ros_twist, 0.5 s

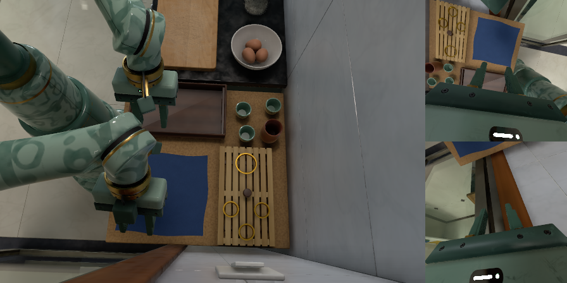R 468 -314 340, 7 -51 -86, 99 11 2, 40. L 435 -100 337, 5 -33 -94, -99 -15 0, 40. Base. Camera 585 -301 914, -2 31 -95, 98 22 4

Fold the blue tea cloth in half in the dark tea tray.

right_twist: {linear: {x: 0.006, y: -0.005, z: 0.003}, angular: {x: -0.01, y: 0.02, z: 0.05}}
right_gripper: {position: 0.040}
left_twist: {linear: {x: 0.000, y: 0.000, z: 0.000}, angular: {x: 0.00, y: 0.00, z: 0.00}}
left_gripper: {position: 0.040}
cmd_vel: {linear: {x: 0.000, y: 0.000}, angular: {z: 0.000}}
